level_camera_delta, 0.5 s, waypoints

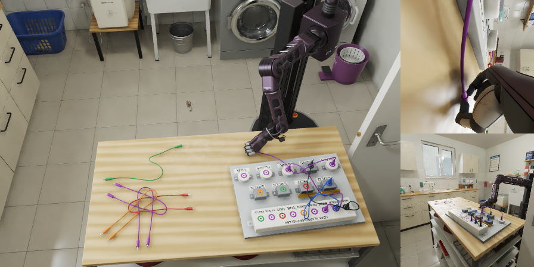R 183 1423 998, -63 71 31, -45 0 -89, 5, tips 15 26 89, 15 52 90, 5 36 61, -8 34 55, -18 33 50. Base. Camera 1427, -2 79 61, 100 3 0

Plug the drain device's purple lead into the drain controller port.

R500504500500500500505t500496501i499504501m500500501r500500501l500500501 B500500500
